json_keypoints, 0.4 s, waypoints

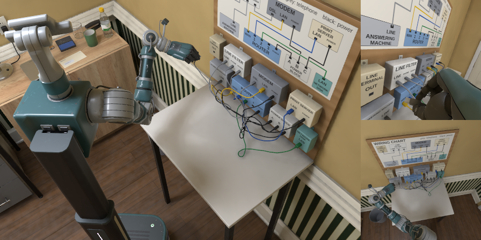R 533 -387 302, 23 -54 -81, -47 -79 39, 1, tips 15 35 124, 16 56 125, 6 45 63, -10 43 56, -22 42 51. Base. Camera -626 -485 1248, 64 11 -76, 8 -99 -8
{"arm": {"points": [506.2, -321.7, 399.4, 538.2, -378.4, 298.1, 528.4, -394.7, 306.2], "thumb": [15.1, 35.0, 123.7], "index": [16.3, 56.0, 125.5], "middle": [6.5, 45.2, 62.9], "ring": [-9.9, 43.5, 55.6], "little": [-21.8, 41.6, 50.7]}, "base": [0.0, 0.0, 0.000]}

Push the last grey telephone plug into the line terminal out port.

{"arm": {"points": [531.8, -333.4, 377.7, 583.9, -390.6, 285.4, 569.6, -404.9, 288.5], "thumb": [19.1, 55.3, 115.9], "index": [20.0, 36.4, 116.5], "middle": [6.4, 45.2, 62.8], "ring": [-10.0, 42.9, 55.7], "little": [-21.5, 41.6, 50.7]}}
